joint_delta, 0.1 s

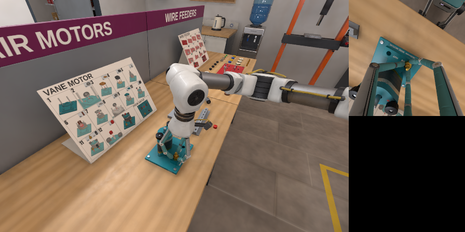R joints 74 38 -63 94 -111 103 144, 577 -142 889, 11 -4 -99, 10 99 -3, 16, tips 0 -13 198, 17 4 199, -9 10 198. Torso joints 311. Base. Camera 442 228 1377, 29 -74 -61, -92 -40 4

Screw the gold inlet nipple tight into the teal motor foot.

R498498504500498504537485t500517494i467495488m518477489 B500500500
